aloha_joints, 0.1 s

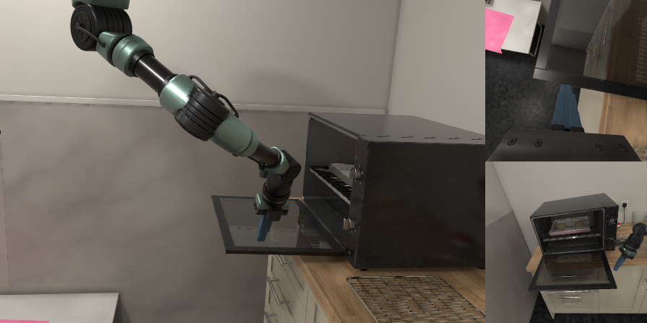R joints 45 63 -112 79 -87 54 -65, 450 107 994, -9 43 -90, 99 11 -5, 0. Torso joints 878. Camera 205 -1063 1465, 15 96 -22, 99 -14 5
[0.792, 1.091, -1.960, 1.373, -1.527, 0.935, -1.143, 0.00, 0.878]

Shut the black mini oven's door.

[0.875, 0.949, -1.934, 1.208, -1.455, 0.850, -1.357, 0.01, 0.878]
